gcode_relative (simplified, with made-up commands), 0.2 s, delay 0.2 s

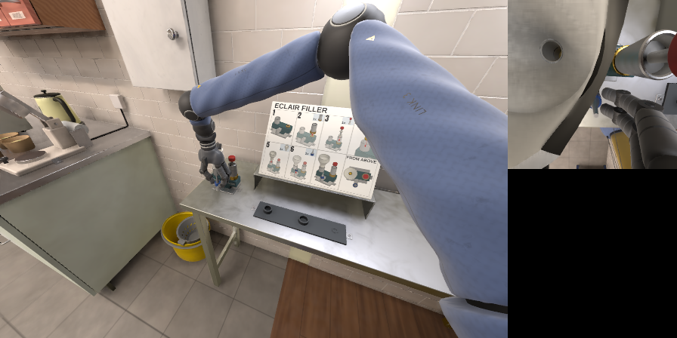R 730 243 76, 4 -4 -100, -27 -96 3, 28, tips 0 -25 176, 15 25 177, -15 25 178. Camera 145 9 564, 82 9 -57, 11 -99 0

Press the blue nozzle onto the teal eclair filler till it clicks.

G91 G1 X0.1 Y0.4 Z11.4 A0.0 B0.0 C0.0 S31.2
M100 (thumb) 0.0 -2.9 0.6
M100 (index) 0.0 1.5 0.6
M100 (middle) 0.0 1.6 0.5
